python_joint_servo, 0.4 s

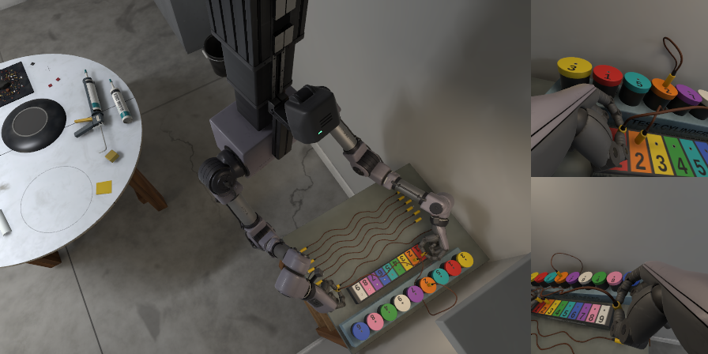R joints 29 -3 120 22 -103 47, 561 -146 206, 9 71 -70, 96 -25 -12, 0, tips 15 36 109, 22 56 110, 5 45 62, -12 44 55, -28 40 50. L joints 44 12 61 50 -70 17, 707 234 61, -2 -76 -65, -99 -8 13, 0, tips 16 -35 109, 22 -56 110, 5 -45 63, -12 -44 55, -28 -41 50. Torso joints 513. Base. Camera 454 -369 1367, -29 25 -92, 66 75 -1
right.servo_j([0.508, -0.055, 2.098, 0.389, -1.796, 0.829])
right.gripper.move(0.000)
right.move_thumb(0.015, 0.036, 0.109)
right.move_index(0.022, 0.056, 0.110)
right.move_middle(0.005, 0.045, 0.062)
right.move_ring(-0.012, 0.044, 0.055)
right.move_little(-0.028, 0.040, 0.050)
left.servo_j([0.772, 0.215, 1.062, 0.873, -1.230, 0.295])
left.gripper.move(0.000)
left.move_thumb(0.016, -0.035, 0.109)
left.move_index(0.022, -0.056, 0.110)
left.move_middle(0.005, -0.045, 0.063)
left.move_ring(-0.012, -0.044, 0.055)
left.move_little(-0.028, -0.041, 0.050)
torso.move(0.513)
base.move(0.000, 0.000, 0.000)

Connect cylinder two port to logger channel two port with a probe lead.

right.move_thumb(0.018, 0.044, 0.105)
right.move_index(0.021, 0.048, 0.105)
right.move_ring(-0.012, 0.043, 0.055)
right.move_little(-0.028, 0.040, 0.051)
left.servo_j([0.775, 0.214, 1.049, 0.874, -1.225, 0.288])
left.move_thumb(0.022, -0.062, 0.091)
left.move_index(0.020, -0.031, 0.089)
left.move_ring(-0.012, -0.043, 0.055)
left.move_little(-0.028, -0.041, 0.051)
